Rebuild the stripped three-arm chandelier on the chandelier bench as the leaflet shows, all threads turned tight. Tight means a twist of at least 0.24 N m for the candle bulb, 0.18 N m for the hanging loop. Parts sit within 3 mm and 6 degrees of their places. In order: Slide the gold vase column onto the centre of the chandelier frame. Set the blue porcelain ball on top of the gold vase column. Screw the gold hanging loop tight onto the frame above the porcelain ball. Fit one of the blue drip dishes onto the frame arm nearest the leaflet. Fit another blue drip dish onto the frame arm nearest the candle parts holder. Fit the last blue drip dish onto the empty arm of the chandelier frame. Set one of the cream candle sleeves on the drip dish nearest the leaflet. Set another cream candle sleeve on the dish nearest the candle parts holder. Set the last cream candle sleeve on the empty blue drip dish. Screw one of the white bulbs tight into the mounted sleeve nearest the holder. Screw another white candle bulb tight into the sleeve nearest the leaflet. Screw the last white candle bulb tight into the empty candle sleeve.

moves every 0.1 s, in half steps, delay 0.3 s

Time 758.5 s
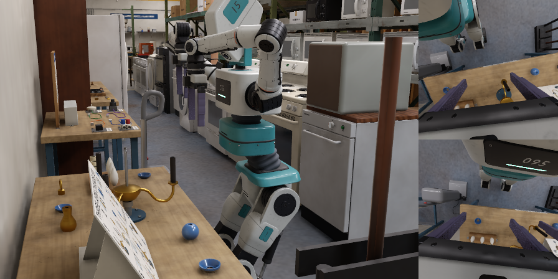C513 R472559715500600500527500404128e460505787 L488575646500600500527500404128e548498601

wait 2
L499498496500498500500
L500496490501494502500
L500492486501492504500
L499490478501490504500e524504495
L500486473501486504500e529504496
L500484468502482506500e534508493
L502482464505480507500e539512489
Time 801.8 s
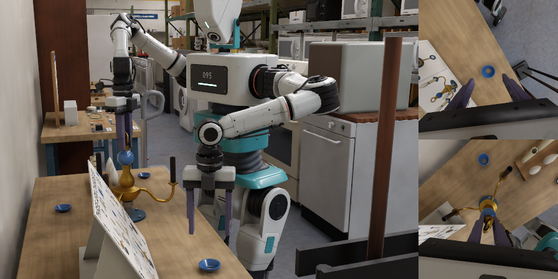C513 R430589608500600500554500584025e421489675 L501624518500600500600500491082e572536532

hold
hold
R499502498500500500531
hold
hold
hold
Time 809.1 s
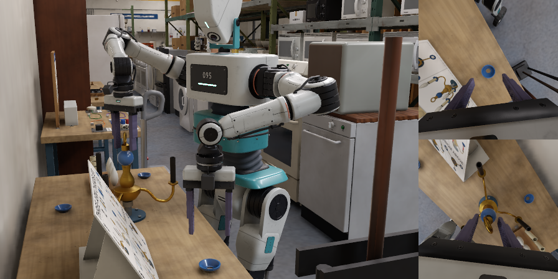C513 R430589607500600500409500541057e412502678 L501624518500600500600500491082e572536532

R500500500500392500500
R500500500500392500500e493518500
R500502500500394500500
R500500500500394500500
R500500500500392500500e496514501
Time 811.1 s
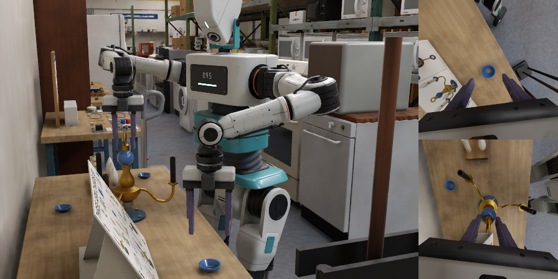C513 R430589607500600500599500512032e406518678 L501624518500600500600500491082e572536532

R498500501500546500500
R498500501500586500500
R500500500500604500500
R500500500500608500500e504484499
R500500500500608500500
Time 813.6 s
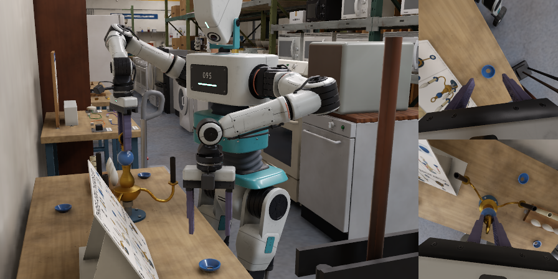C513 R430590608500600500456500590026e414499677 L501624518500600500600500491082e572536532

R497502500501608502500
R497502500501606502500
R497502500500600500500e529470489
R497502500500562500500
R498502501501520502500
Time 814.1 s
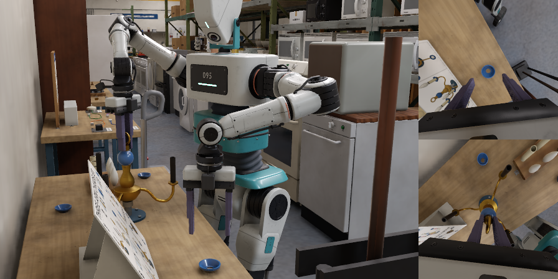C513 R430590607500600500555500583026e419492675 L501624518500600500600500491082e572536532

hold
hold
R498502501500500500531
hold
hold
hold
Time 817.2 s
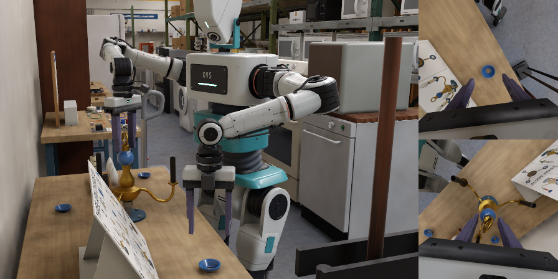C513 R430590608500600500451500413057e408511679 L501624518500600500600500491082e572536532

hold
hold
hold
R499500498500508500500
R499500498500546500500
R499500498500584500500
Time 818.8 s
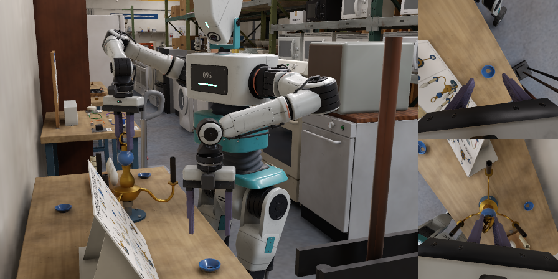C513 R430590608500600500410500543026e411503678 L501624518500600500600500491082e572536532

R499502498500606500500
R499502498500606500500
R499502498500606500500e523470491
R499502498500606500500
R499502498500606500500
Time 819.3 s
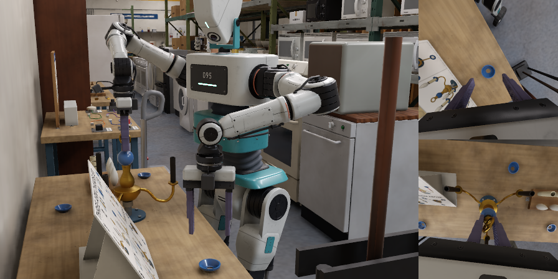C513 R430590608500600500488500599026e415497677 L501624518500600500600500491082e572536532

R497502500500598500500
R497502500500560500500
R498502501500522500500
hold
hold
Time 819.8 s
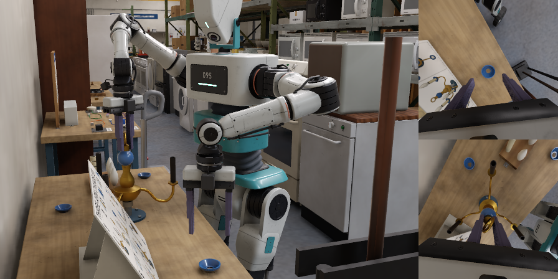C513 R430590607500600500576500565026e421489674 L501624518500600500600500491082e572536532

R500502500500498500531
hold
hold
hold
R500500500
hold
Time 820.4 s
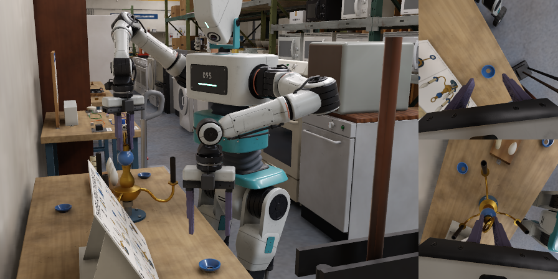C513 R430590607500600500582500557031e422489674 L501624518500600500600500491082e572536532

R500500500500492500500
R500500500500454500500
R500500500500414500500
R499500498500396500500
R500500500500394500500
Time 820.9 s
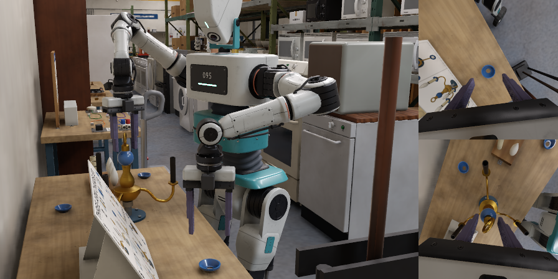C513 R430590608500600500577500563057e422489674 L501624518500600500600500491082e572536532

R500500500500394500500
R500500500500392500500e485522506
R499500498500392500500
R500500500500392500500
R500500500500394500500
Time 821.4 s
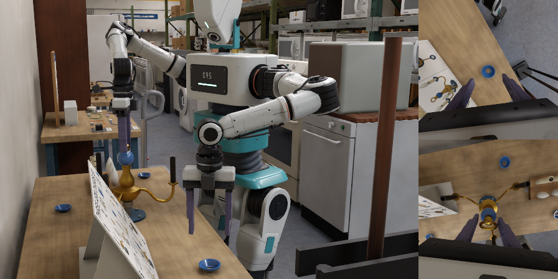C513 R430590607500600500489500599057e416497676 L501624518500600500600500491082e572536532

R500500500500394500500e488520504
R500500500500392500500
R500500500500392500500
R500502500500392500500e491518504
R500502500500394500500
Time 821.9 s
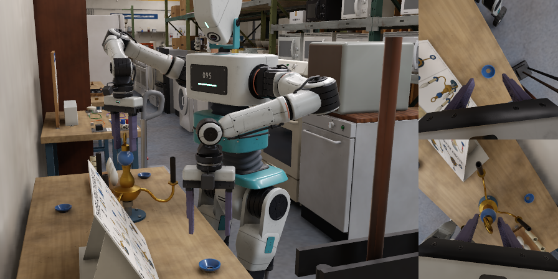C513 R430590607500600500409500542057e412503677 L501624518500600500600500491082e572536532

R500500500500394500500
R500500500500392500500
R500500500500392500500e494514502
R501500502502392499500
R500500500500392500500
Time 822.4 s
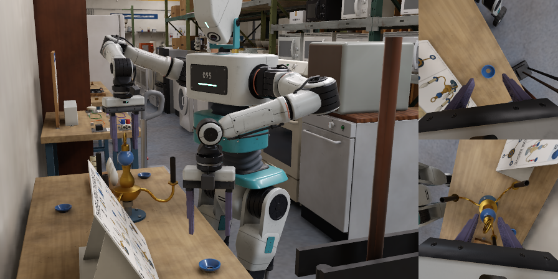C513 R430590607499600500418500443057e409509678 L501624518500600500600500491082e572536532

R499500498500394500500
R500500500500394500500e497510500
R500500500500392500500
R500500500500392500500
R500500500500394500500
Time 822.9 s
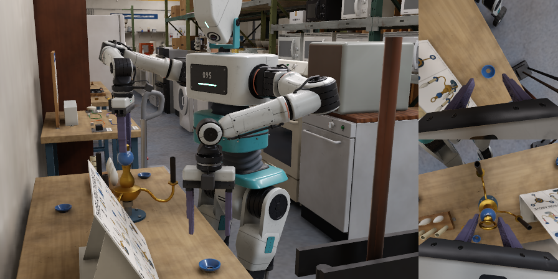C513 R430590607500600500507500400057e407514679 L501624518500600500600500491082e572536532

R500502500501394502500
R500500500501392502500e499506498
R500500500500392500500
R500500500500400500460
R500500500500438500500
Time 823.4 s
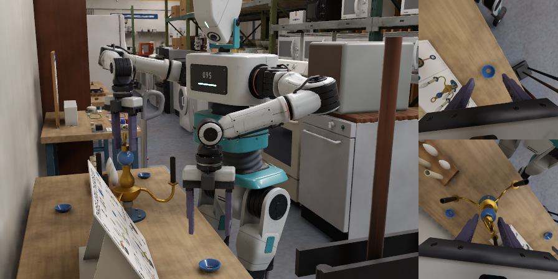C513 R430590608500600500589500455057e406518679 L501624518500600500600500491082e572536532

R500500500
R500500500500498500500
hold
hold
hold
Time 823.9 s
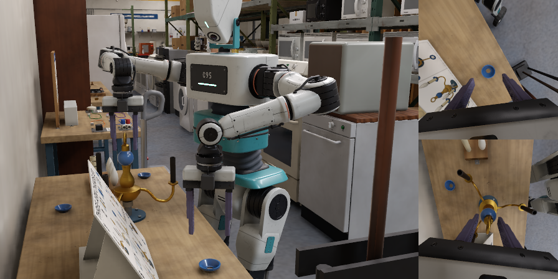C513 R430590607500600500599500512044e406520679 L501624518500600500600500491082e572536532

hold
R500500500500508500500
R500500500500546500500
R500500500500586500500e503488500
R500500500500604500500
R500500500500608500500
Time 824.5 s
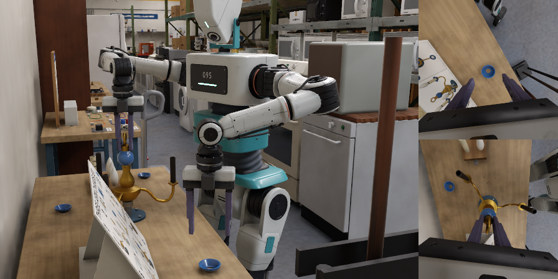C513 R430590608500600500600500505026e406520679 L501624518500600500600500491082e572536532

R500500500500608500500e504484499
R500500500500608500500
R500500500500608500500
R500500500500606500500e504484499
R500500500500606500500
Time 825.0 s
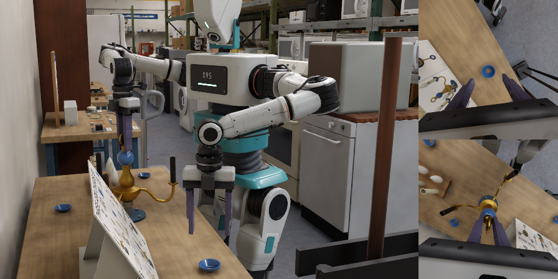C513 R430590608500600500558500419025e406516679 L501624518500600500600500491082e572536532

R500500500500608500500
R500500500500608500500e506484498
R500500500500608500500
R499500498500608500500e507480500
R499500498500608500500
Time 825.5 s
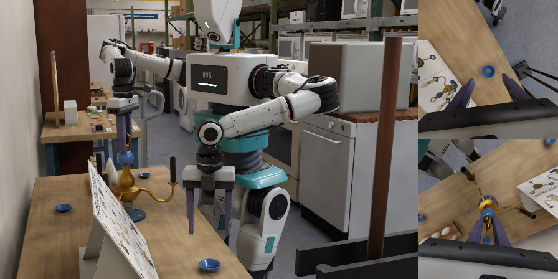C513 R430590608500600500460500408025e407512679 L501624518500600500600500491082e572536532

R499500498500608500500
R499500498500608500500
R499502498500608500500e510476497
R499502498500606500500
R499502498500606500500
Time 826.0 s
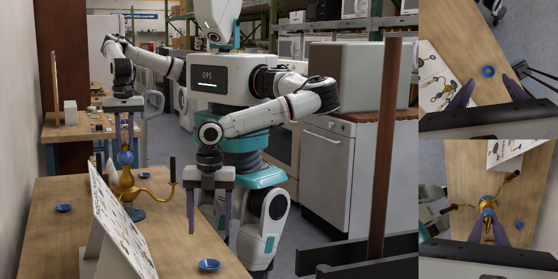C513 R430590608500600500401500488025e409508678 L501624518500600500600500491082e572536532

R499502498500608500500
R499502498500608500500e515474497
R499502498500608500500
R499502498500608500500
R499502498500608500500
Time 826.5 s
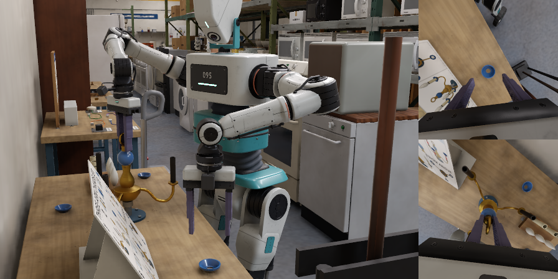C513 R430590608500600500439500579026e412502677 L501624518500600500600500491082e572536532

R499502498500608500500
R499502498500606500500
R499502498500606500500e527468490
R499502498501600502500
R499502498501562502500
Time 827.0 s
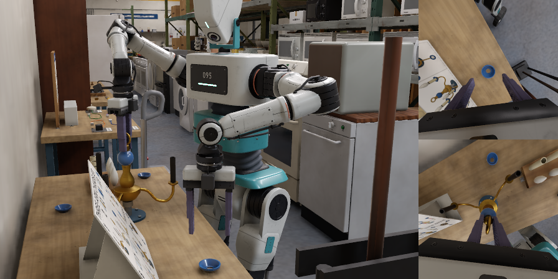C513 R430590608500600500537500593025e417495676 L501624518500600500600500491082e572536532

R500502500500522500500
hold
hold
R500502500500498500531
hold
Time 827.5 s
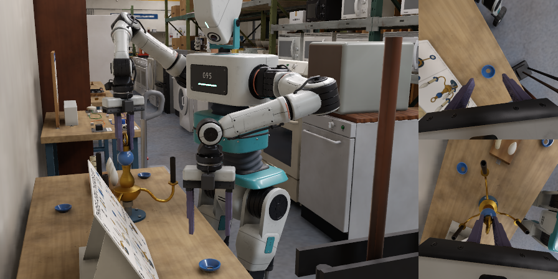C513 R430590608500600500582500557026e422489674 L501624518500600500600500491082e572536532

hold
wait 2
R500500500
R500500500500492500500
R500500500500454500500
R500500500500414500500
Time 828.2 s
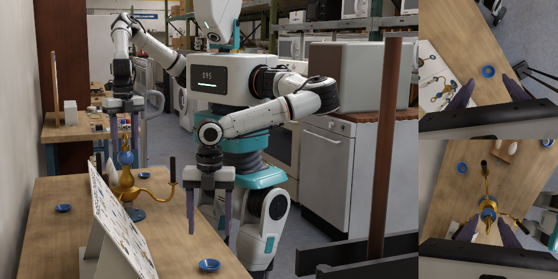C513 R430591607500600500582500557057e422489674 L501624518500600500600500491082e572536532

R497500500500396500500
R498500501500394500500
R500500500500394500500
R500500500500392500500
R499500498500392500500
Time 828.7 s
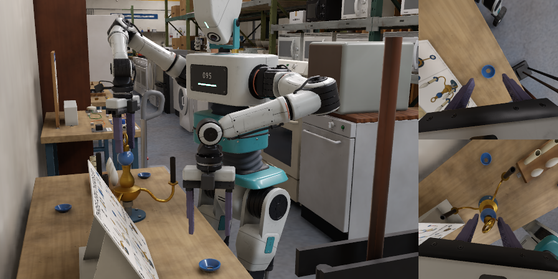C513 R430591608500600500530500595057e418494675 L501624518500600500600500491082e572536532

R500500500500392500500e486520505
R500500500500394500500
R500500500500394500500
R500500500499392498500
R500500500499392498500e491518504
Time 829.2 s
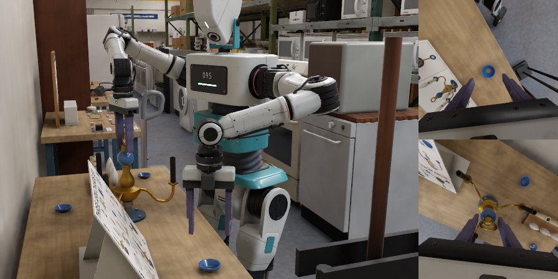C513 R430590607500600500433500574057e413501677 L501624518500600500600500491082e572536532

R500500500500392500500
R500500500500392500500
R500500500500394500500
R500502500500394500500
R500502500500392500500e496512501
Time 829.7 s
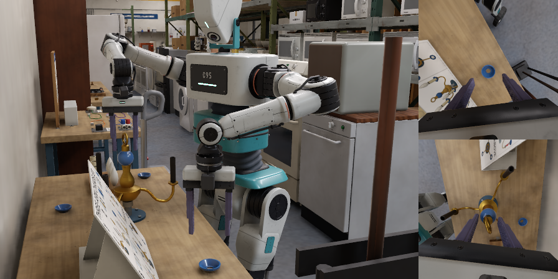C513 R430590608500600500402500480057e410507678 L501624518500600500600500491082e572536532

R500500500500392500500
R500500500500394500500
R500500500500394500500
R500500500500392500500
R500500500500392500500e497510500
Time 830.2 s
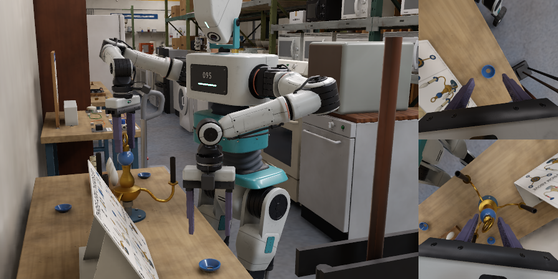C513 R430590607500600500466500406057e408512678 L501624518500600500600500491082e572536532

R500500500500392500500
R500500500500392500500
R500500500500394500500
R500500500500394500500e499508498
R500500500501392502500
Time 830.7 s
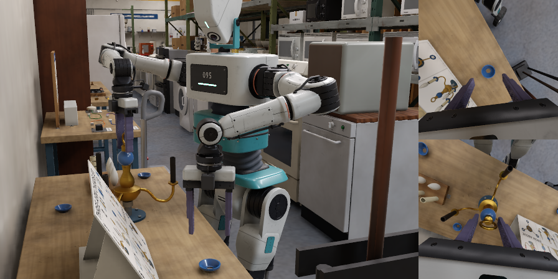C513 R430590608500600500564500423057e406516679 L501624518500600500600500491082e572536532

R500500500500400503460
R500500500500438500460
R500500500500480500460
R502500499500498500500
R500500500500500500476
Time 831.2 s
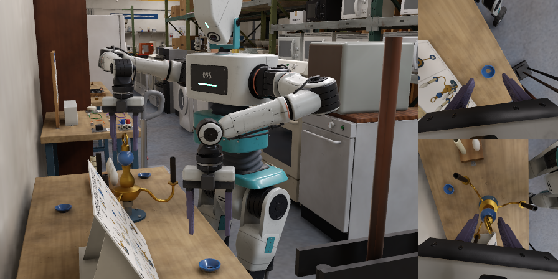C513 R430590608500600500600500508057e406519678 L501624518500600500600500491082e572536532

hold
R500500500500508500490
R500500500500544500490
R500500500500584500490e503486500
R500500500500600500500
